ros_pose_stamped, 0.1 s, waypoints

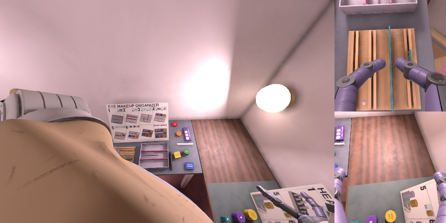R 388 -220 300, 63 44 -64, 57 -82 0, 126, tips 0 -74 146, 0 74 147. L 49 466 70, 39 -40 -83, -72 -69 0, 13, tips 0 15 146, 0 -14 147. Base. Head 42 48. Camera 70 54 793, 49 45 -74, 67 -74 0
right_pose: {position: {x: 0.3875, y: -0.2199, z: 0.3001}, orientation: {x: -0.864, y: -0.273, z: -0.403, w: 0.128}}
right_gripper: {position: 0.1261}
right_thumb: {thumb_x: 0.0000, thumb_y: -0.0744, thumb_z: 0.1461}
right_index: {index_x: 0.0000, index_y: 0.0737, index_z: 0.1467}
left_pose: {position: {x: 0.0491, y: 0.4663, z: 0.0700}, orientation: {x: 0.880, y: -0.373, z: 0.270, w: 0.115}}
left_gripper: {position: 0.0132}
left_thumb: {thumb_x: 0.0000, thumb_y: 0.0153, thumb_z: 0.1463}
left_index: {index_x: 0.0000, index_y: -0.0145, index_z: 0.1468}
base: {forward: 0.0000, left: 0.0000, turn_left: 0.000}
head: {pan: 0.739, tilt: 0.838}

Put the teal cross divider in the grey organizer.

right_pose: {position: {x: 0.3880, y: -0.2200, z: 0.3000}, orientation: {x: -0.864, y: -0.275, z: -0.403, w: 0.126}}
right_index: {index_x: 0.0000, index_y: 0.0736, index_z: 0.1468}
left_pose: {position: {x: 0.0475, y: 0.4664, z: 0.0507}, orientation: {x: 0.880, y: -0.373, z: 0.271, w: 0.115}}
left_gripper: {position: 0.0129}
left_thumb: {thumb_x: 0.0000, thumb_y: 0.0156, thumb_z: 0.1463}
left_index: {index_x: 0.0000, index_y: -0.0148, index_z: 0.1468}
head: {pan: 0.725, tilt: 0.839}
